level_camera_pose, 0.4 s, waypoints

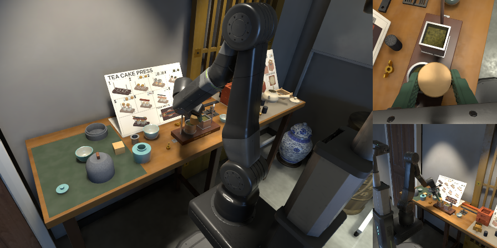R 82 548 862, 29 84 46, 84 0 -54, 46. Base. Camera 1472, 4 56 83, 100 -7 0
R520637466529584546584500446046 B500500500

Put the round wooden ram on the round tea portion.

R516641471529584546584500446036
